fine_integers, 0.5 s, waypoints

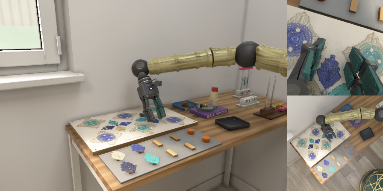R 815 -223 49, -50 25 -83, 45 89 0, 47. Base. Camera 388 571 390, 51 -82 -27, -85 -53 0
81472,-22264,4870,-5893,-24874,-1794,4691,0,0,0

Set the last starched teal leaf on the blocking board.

79285,-17385,7580,-12422,-22529,-3995,4691,-18,0,-1
